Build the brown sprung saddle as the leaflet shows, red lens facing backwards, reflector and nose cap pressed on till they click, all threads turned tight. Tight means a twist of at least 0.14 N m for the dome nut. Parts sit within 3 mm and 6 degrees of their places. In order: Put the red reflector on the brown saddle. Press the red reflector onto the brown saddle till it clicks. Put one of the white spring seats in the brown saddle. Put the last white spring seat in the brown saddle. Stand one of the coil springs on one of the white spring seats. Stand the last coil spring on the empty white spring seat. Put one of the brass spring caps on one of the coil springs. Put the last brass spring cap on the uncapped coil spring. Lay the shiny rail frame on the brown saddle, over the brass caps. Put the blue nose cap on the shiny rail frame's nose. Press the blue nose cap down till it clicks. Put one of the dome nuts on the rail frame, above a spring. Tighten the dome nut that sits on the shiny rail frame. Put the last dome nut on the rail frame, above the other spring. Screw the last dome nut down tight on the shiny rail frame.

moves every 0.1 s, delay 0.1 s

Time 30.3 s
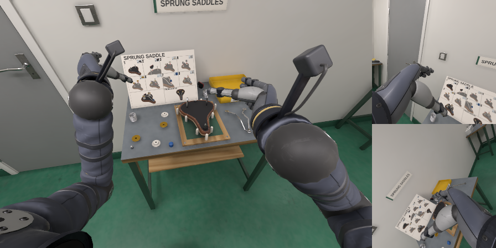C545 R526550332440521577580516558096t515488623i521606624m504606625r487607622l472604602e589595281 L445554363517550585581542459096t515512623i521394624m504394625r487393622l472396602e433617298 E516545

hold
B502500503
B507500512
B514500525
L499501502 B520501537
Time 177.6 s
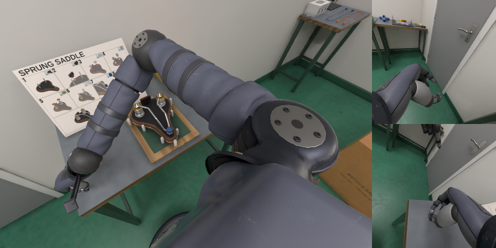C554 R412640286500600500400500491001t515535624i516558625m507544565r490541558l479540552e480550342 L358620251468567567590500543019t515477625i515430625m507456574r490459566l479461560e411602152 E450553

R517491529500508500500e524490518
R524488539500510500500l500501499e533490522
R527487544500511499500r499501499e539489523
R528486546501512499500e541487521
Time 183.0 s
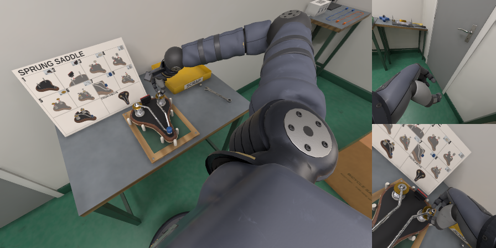C554 R470619385500600500429500571008t515530624i515564625m507543573r490540565l479539558e563545355 L358619252468567567590500543019t515477625i515430625m507456574r490459566l479461560e410602152 E450553

Rt500504500i500495500
Rt500505500i501493500m500501501
Rt500505500
Rt500502499i501496498
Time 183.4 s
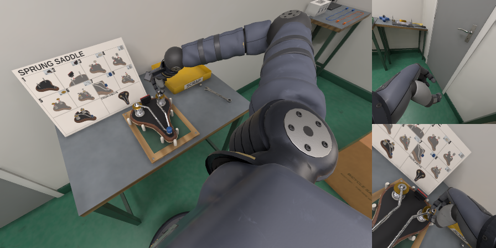C554 R470619385500600500429500571004t515533625i516560627m506544574r490540566l479539560e563545355 L358619251468567567590500543019t515477625i515430625m507456574r490459566l479461560e410602152 E450553

Rt500507497i501492496m500500498r500500498l500501499
R500500500t501510496i502489495m500500497r500500497l501500497
Rm500500497
Ri501490497m500500497r500500497l501500497
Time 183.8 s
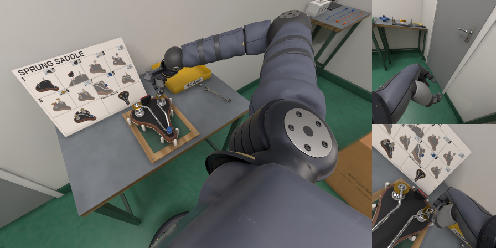C554 R470619384500600500429500571002t515534624i517558625m506544572r490540564l479539557e563545355 L358619251468567567590500543019t515477625i515430625m507456574r490459566l479461560e410602152 E450553

Rt500506498i500494498m500500497r500500497l501500497
Rt501504499i500496499m500500497
Rm500500497r500501498l500501498
hold
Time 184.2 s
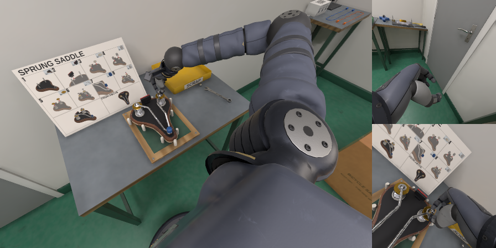C554 R470619384500600500429500571003t515533624i516559626m506544568r490540561l479539554e563545355 L358619251468567567590500543019t515477625i515430625m507456574r490459566l479461560e410602152 E450553

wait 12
R501499499
hold
hold
Rt501510497i502491497m500500501r500500501
Rt500499499i500501499m500500502r500500502l500500501
Rt500495500i500505500m500500503r500500503l500500502
Rt496495500i502504500m500500503l500499503
R500499500t492498501i507501501r500500502
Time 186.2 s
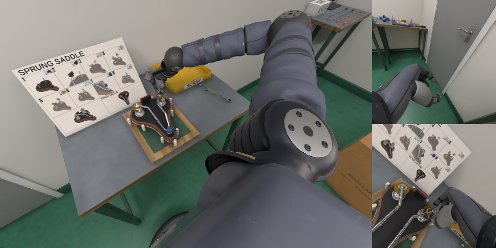C554 R470619384500600500429500571007t516531624i516562625m506544570r490541562l479540555e563545355 L358619251468567567590500543019t515477625i515430625m507456574r490459566l479461560e410602152 E450553

Rt489503500i511497500m500500502r500500502l501500502
Rt489506500i510495500m500500502r500500502
Rt495507499i504493499
Rt503509499i498491498r500500501l500500501
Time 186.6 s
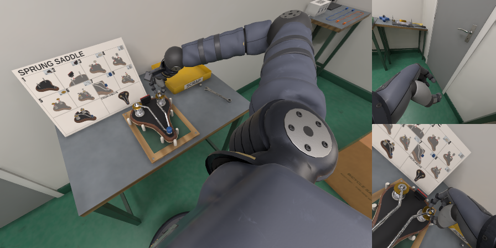C554 R470619384500600500429500571003t503533624i528560626m506544572r490541565l479540558e563545355 L358619251468567567590500543019t515477625i515430625m507456574r490459566l479461560e410602152 E450553

Rt509511499i495489497m500500501r500500501
Rt510507500i495492498
Rr500500501l500500501
Rt508506499
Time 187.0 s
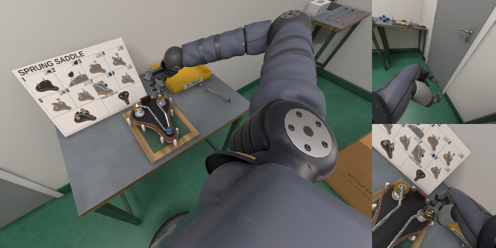C553 R470619384500600500429500571000t507538624i525554625m506544573r490541566l479539558e563545355 L358619252468567567590500543019t515477625i515430625m507456574r490459566l479461560e410602152 E450553

Rt508506498i496494497m500501501
Rt509507497
Rt510508497i496493497
Ri496492497r500500501
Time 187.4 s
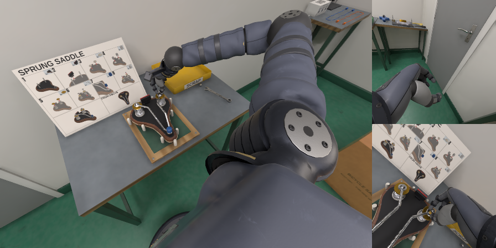C554 R470619384500600500429500571000t509536624i522556625m506545574r490541566l479539559e563545355 L358619251468567567590500543019t515477625i515430625m507456574r490459566l479461560e410602152 E450553

Rt509509497
Ri498491497
Rt505498500i498502500
Rt503496500i498504500
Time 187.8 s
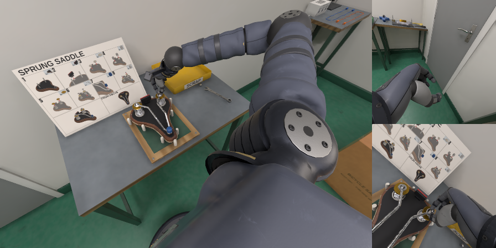C554 R470619384500600500429500571002t514535624i517558626m506545574r490540567l479539559e563545355 L358619251468567567590500543019t515477625i515430625m507456574r490459566l479461560e410602152 E450553

Rt502494500i499506500
Rt499495500
R500500500t493498500i505502500
Rt488502500i510498500
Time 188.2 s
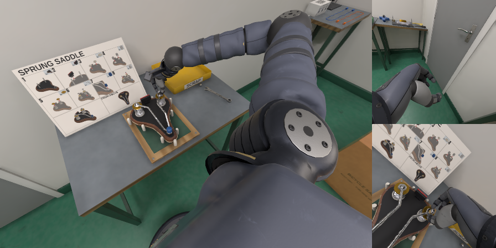C554 R470619384500600500429500571010t516529624i516564626m506545575r490540567l479539559e563545355 L358619251468567567590500543019t515477625i515430625m507456574r490459566l479461560e410602152 E450553

Rt487506500i512495500
Rt493507500i508494500
Rt500509499i501492499
Rt507511498i496489497
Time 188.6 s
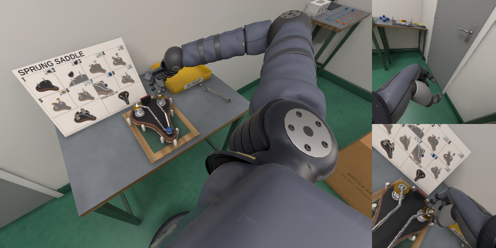C554 R470619384500600500429500571002t503535624i528559626m506545575r490540567l479539559e563545355 L358619251468567567590500543019t515477625i515430625m507456574r490459566l479461560e410602152 E450553

Rt509511498i494488496
Rt509506499i496494498
hold
Rt509505499i497495498
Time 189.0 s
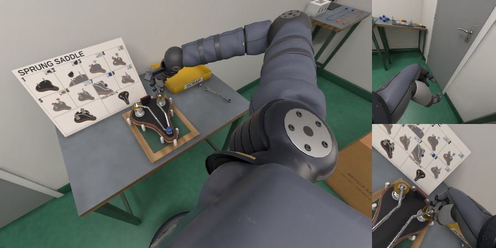C554 R470619384500600500429500571000t507538624i524553625m506545575r490540567l479539559e563545355 L358619251468567567590500543019t515477625i515430625m507456574r490459566l479461560e410602152 E450553

Rt509506498i496494497
Rt510507497i496494497
Ri496493497
Rt509509497i496492497
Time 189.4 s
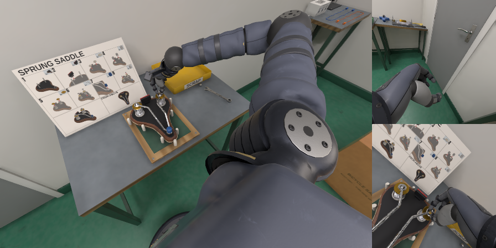C554 R470619384500600500429500571000t510536624i521556625m506545575r490540567l479539559e563545355 L358619251468567567590500543019t515477625i515430625m507456574r490459566l479461560e410602152 E450553

Rt508510497
hold
Rt503498500i498503500
Rt502495500i499506500
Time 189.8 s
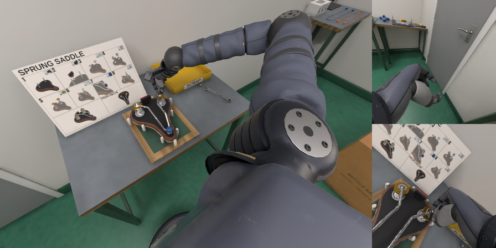C554 R470619384500600500429500571002t515535624i516558626m506545575r490540567l479539559e563545355 L358619251468567567590500543019t515477625i515430625m507456574r490459566l479461560e410602152 E450553

Rt501494500
Rt496496500i503504500
Rt490500500i508500500
Rt487504500i512496500
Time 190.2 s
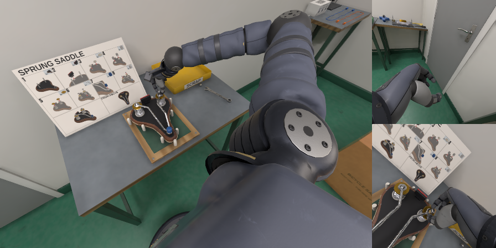C554 R470619384500600500429500571010t514529624i517564626m506545575r490540567l479539559e563545355 L358619251468567567590500543019t515477625i515430625m507456574r490459566l479461560e410602152 E450553

Rt489506500i510494500
Rt497508499i504493499
Rt504510499i497490498
Rt509511498i494488497
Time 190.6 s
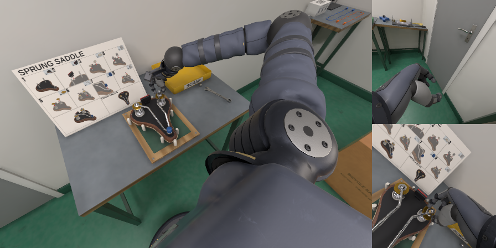C554 R470619384500600500429500571000t503536624i528557625m506545575r490540567l479539559e563545355 L358619251468567567590500543019t515477625i515430625m507456574r490459566l479461560e410602152 E450553

Rt509506499i495492498
Rt509505499i497495498
Ri497495498
Rt509506498i497495497
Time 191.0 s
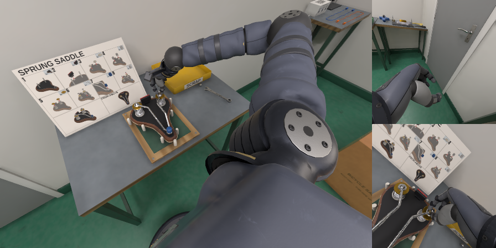C554 R470619384500600500429500571000t507538624i524554625m506545575r490540567l479539559e563545355 L358619251468567567590500543019t515477625i515430625m507456574r490459566l479461560e410602152 E450553

Rt509507497i496494497
Rt510508497i496493497
Ri496492497
Rt509510497i497491497
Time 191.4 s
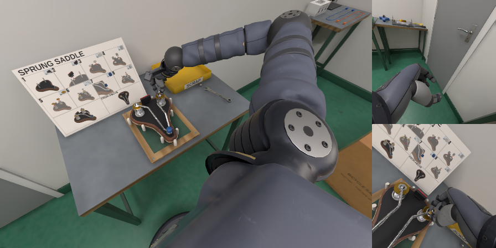C554 R470619384500600500429500571000t511535624i520557626m506545575r490540567l479539559e563545355 L358619251468567567590500543019t515477625i515430625m507456574r490459566l479461560e410602152 E450553

hold
Rt504499500i498502500
Rt502496500i499504500
Rt501494500i499506500
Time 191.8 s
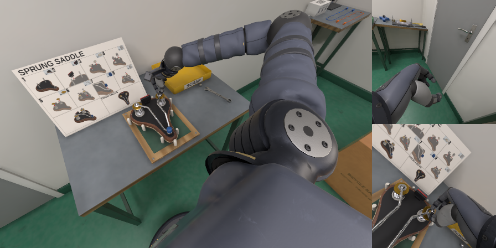C554 R470619384500600500429500571003t516534624i516559626m506545575r490540567l479539559e563545355 L358619251468567567590500543019t515477625i515430625m507456574r490459566l479461560e410602152 E450553

Rt498495500i501504500
Rt493498500i507502500
Rt488503500i511497500
R500500500t487506500i511494500
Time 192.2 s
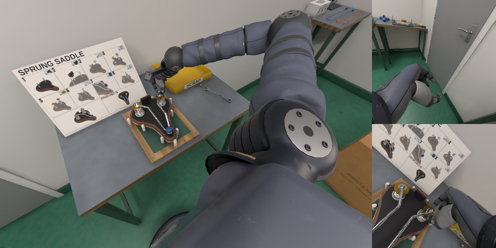C554 R470619384500600500429500571010t512529624i520564626m506545575r490540567l479539559e563545355 L358619251468567567590500543019t515477625i515430625m507456574r490459566l479461560e410602152 E450553

Rt493507500i506493500
Rt501509499i499492498
Rt508511498i495489497
Rt509511498i494489497
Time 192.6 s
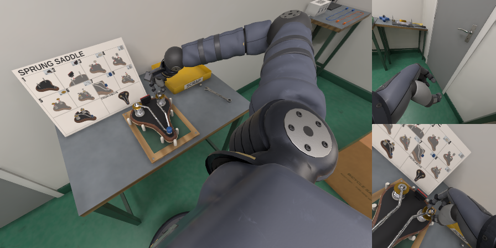C554 R470619384500600500429500571000t505538624i526555625m506545575r490540567l479539559e563545355 L358619251468567567590500543019t515477625i515430625m507456574r490459566l479461560e410602152 E450553

Rt509505499i497494498
Rt509505499i497495498
Ri497495497
Rt509507498i496494497
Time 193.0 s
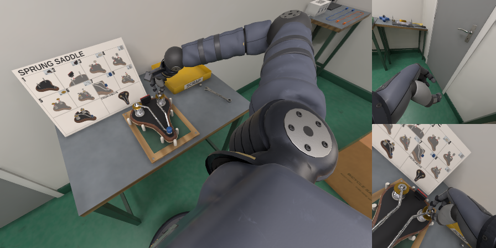C554 R470619384500600500429500571000t507538624i524554625m506545575r490540567l479539559e563545355 L358619251468567567590500543019t515477625i515430625m507456574r490459566l479461560e410602152 E450553

Rt510507497i496494497
Rt510508497i496493497
Ri497492497
Rt508510497i498491497
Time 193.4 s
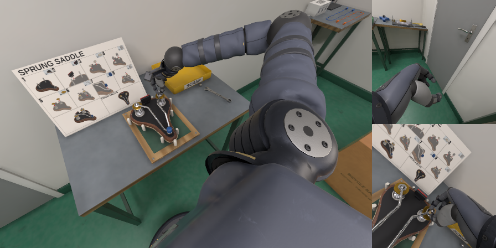C554 R470619384500600500429500571001t512535624i519557626m506545575r490540567l479539559e563545355 L358619251468567567590500543019t515477625i515430625m507456574r490459566l479461560e410602152 E450553

hold
Rt503497500i498503500
Rt502494500i499506500
Rt500494500
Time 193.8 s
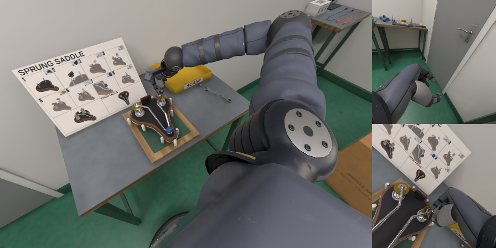C554 R470619384500600500429500571004t516534624i516560626m506545575r490540567l479539559e563545355 L358619251468567567590500543019t515477625i515430625m507456574r490459566l479461560e410602152 E450553

Rt495496500i505503500
Rt489501500i509499500
Rt487505500i512495500
Rt491507500i509494500
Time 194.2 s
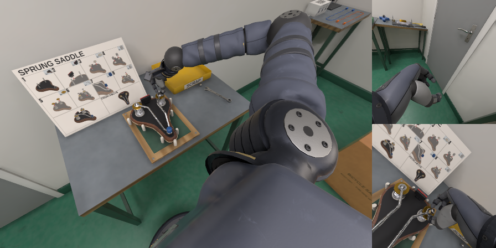C554 R470619384500600500429500571009t509530624i522563626m506545575r490540567l479539559e563545355 L358619251468567567590500543019t515477625i515430625m507456574r490459566l479461560e410602152 E450553

Rt498508499i502493499
Rt505510499i496490498
Rt509511498i494488497
Rt509506499i496493498
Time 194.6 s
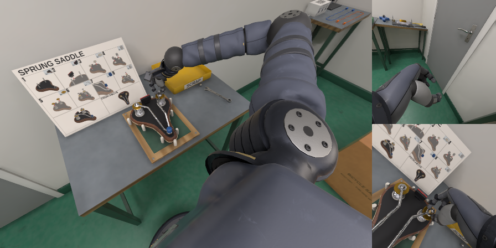C554 R470619384500600500429500571000t505539624i526553625m506545575r490540567l479539559e563545355 L358619251468567567590500543019t515477625i515430625m507456574r490459566l479461560e410602152 E450553

Rt509505499i497495498
Ri497495498
Rt509506498i496494497
Rt509507497i496494497
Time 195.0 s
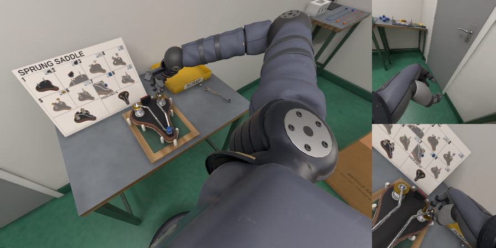C554 R470619384500600500429500571000t508537624i524554626m506545575r490540567l479539559e563545355 L358619251468567567590500543019t515477625i515430625m507456574r490459566l479461560e410602152 E450553

Rt510508497i496493497
Ri496492497
Rt509510497
hold
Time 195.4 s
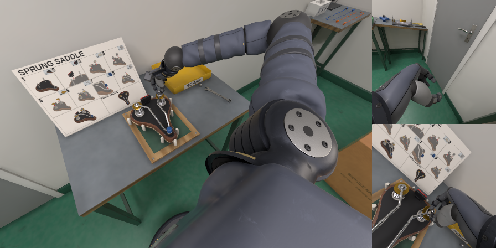C554 R470619384500600500429500571001t512535624i518557626m506545575r490540567l479539559e563545355 L358619251468567567590500543019t515477625i515430625m507456574r490459566l479461560e410602152 E450553

Rt503498500i498502500
Rt502495500i499505500
Rt501494500i499506500
Rt497496500i502504500
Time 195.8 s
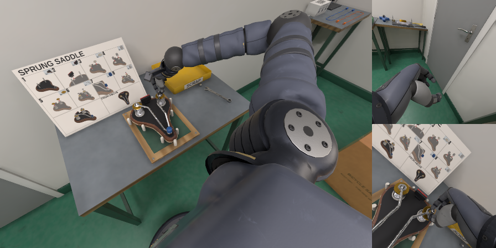C554 R470619384500600500429500571006t517532624i516561626m506545575r490540567l479539559e563545355 L358619251468567567590500543019t515477625i515430625m507456574r490459566l479461560e410602152 E450553

Rt491499500i507501500
Rt487504500i511497500
Rt489506500i511494500
R500500500t495507499i505493499
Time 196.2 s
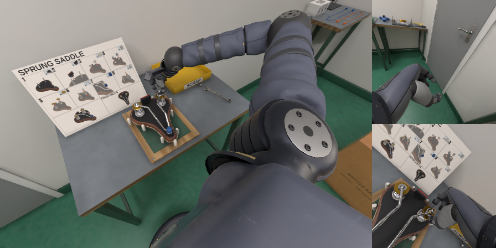C554 R470619384500600500429500571007t506531625i525562626m506545575r490540567l479539559e563545355 L358619251468567567590500543019t515477625i515430625m507456574r490459566l479461560e410602152 E450553

Rt503509499i499491498
Rt508511498i494489497
Rt510507499
hold
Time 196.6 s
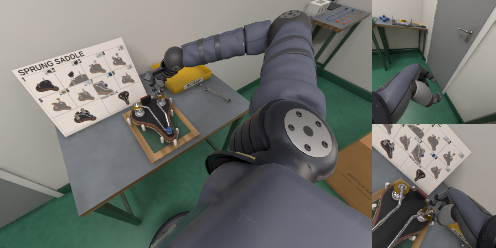C554 R470619384500600500429500571000t506539624i525553625m506545575r490540567l479539559e563545355 L358619251468567567590500543019t515477625i515430625m507456574r490459566l479461560e410602152 E450553

Rt509505499
Ri497494497
Rt509507498i496494497
Rt509508497i495494497
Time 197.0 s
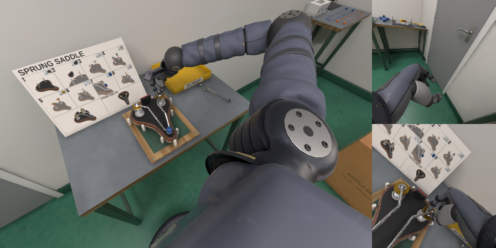C554 R470619384500600500429500571000t508537624i523555625m506545575r490540567l479539559e563545355 L358619251468567567590500543019t515477625i515430625m507456574r490459566l479461560e410602152 E450553

Rt510508497
Ri497492497
Rt508510497
Rt504499500i498502500
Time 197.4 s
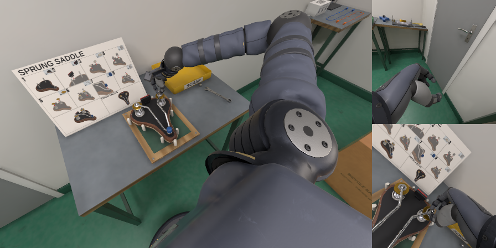C554 R470619384500600500429500571001t514535624i517558626m506545575r490540567l479539559e563545355 L358619251468567567590500543019t515477625i515430625m507456574r490459566l479461560e410602152 E450553

Rt502496500i498504500
Rt502494500i499506500
Rt499495500i500504500
Rt494498500i505502500
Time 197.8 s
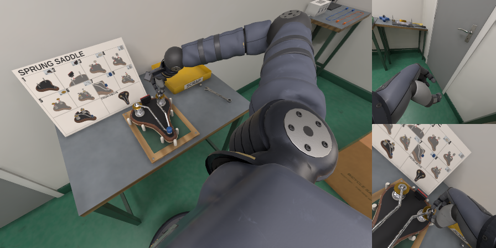C554 R470619384500600500429500571008t517530624i516562626m506545575r490540567l479539559e563545355 L358619252468567567590500543019t515477625i515430625m507456574r490459566l479461560e410602152 E450553

Rt489502500i510498500
R500500500t488506500i512495500
Rt492507500i508494500
Rt499509499i501492499
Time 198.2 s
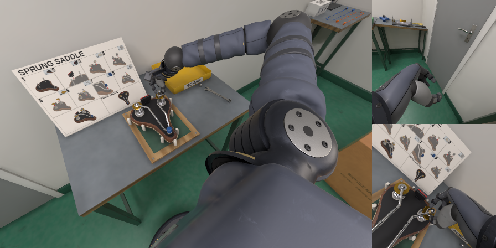C554 R470619384500600500429500571005t505532625i527560626m506545575r490540567l479539559e563545355 L358619251468567567590500543019t515477625i515430625m507456574r490459566l479461560e410602152 E450553

Rt506510499i495489498
Rt509511498i494488497
Rt509506499i496494498
Rt509505499
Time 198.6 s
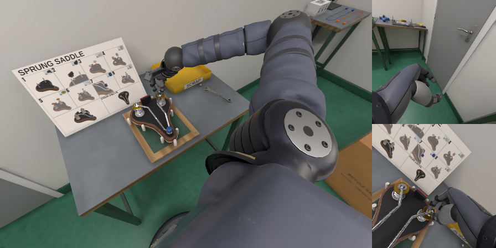C554 R470619384500600500429500571000t506539624i525553625m506545575r490540567l479539559e563545355 L358619251468567567590500543019t515477625i515430625m507456574r490459566l479461560e410602152 E450553

Rt509505498i497495497
Rt509506498i496494497
Rt510507497i496494497
Ri496493497
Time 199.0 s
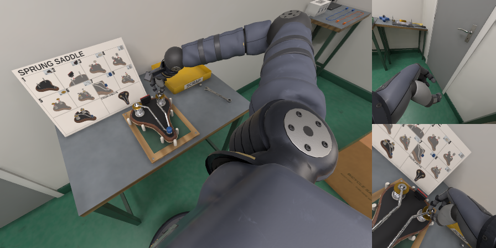C554 R470619384500600500429500571000t509536624i522555625m506545575r490540567l479539559e563545355 L358619251468567567590500543019t515477625i515430625m507456574r490459566l479461560e410602152 E450553

Rt509509497i496492497
hold
Rt507511497
Rt503498500i499503500
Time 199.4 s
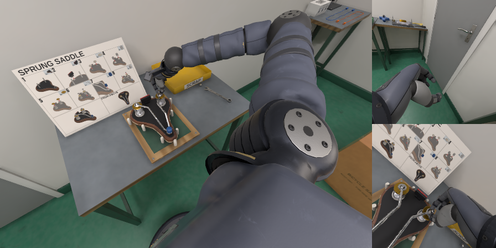C554 R470619384500600500429500571002t515535624i516558626m506545575r490540567l479539559e563545355 L358619251468567567590500543019t515477625i515430625m507456574r490459566l479461560e410602152 E450553

Rt502495500i499506500
Rt500494500
Rt496496500i503503500
Rt491500500i509500500
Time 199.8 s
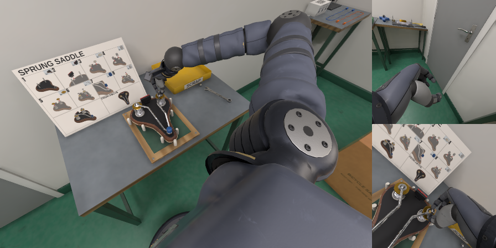C554 R470619384500600500429500571009t516530624i515563626m506545575r490540567l479539559e563545355 L358619251468567567590500543019t515477625i515430625m507456574r490459566l479461560e410602152 E450553

Rt487504500i512496500
Rt489506500i510495500
Rt496508499i503493499
Rt504510499i497490498
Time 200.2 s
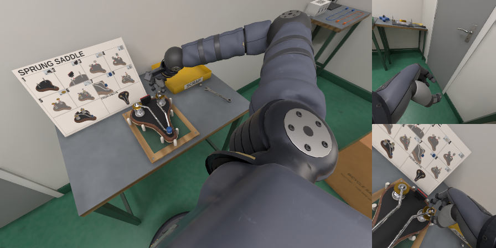C554 R470619384500600500429500571004t503533624i528559626m506545575r490540567l479539559e563545355 L358619251468567567590500543019t515477625i515430625m507456574r490459566l479461560e410602152 E450553

Rt509511498i494488497
Rt510506499i496492498
Ri497495498
Rt509505499i497495498
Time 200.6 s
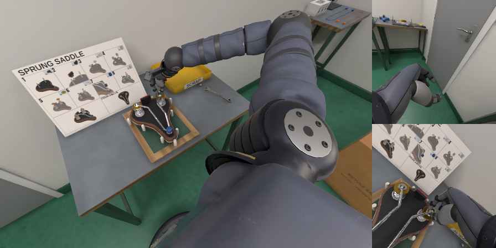C554 R470619384500600500429500571000t507538624i525553625m506545575r490540567l479539559e563545355 L358619251468567567590500543019t515477625i515430625m507456574r490459566l479461560e410602152 E450553

Rt509506498i496495497
Rt509507498i496494497
Rt510508497i496493497
Ri496492497
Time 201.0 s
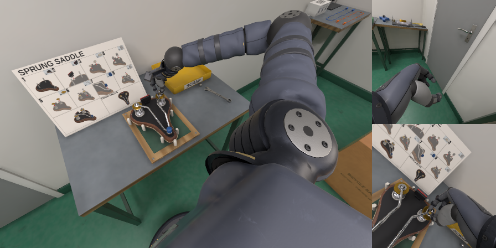C554 R470619384500600500429500571000t510536624i521556625m506545575r490540567l479539559e563545355 L358619251468567567590500543019t515477625i515430625m507456574r490459566l479461560e410602152 E450553

Rt509510497
hold
Rt503499500i498502500
Rt502496500i498505500
